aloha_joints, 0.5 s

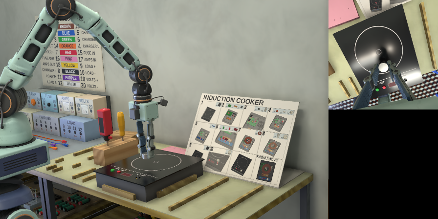R joints 51 31 19 112 -15 39 -17, 397 -262 116, 1 0 -100, -10 -99 0, 30. Torso joints 377. Base. Camera -723 -1419 613, 71 67 -21, 67 -74 -7
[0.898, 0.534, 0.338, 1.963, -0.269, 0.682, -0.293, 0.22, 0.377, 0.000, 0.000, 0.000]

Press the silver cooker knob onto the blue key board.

[1.167, 0.485, 0.363, 2.086, -0.297, 0.616, -0.593, 0.15, 0.378, 0.000, 0.000, 0.000]
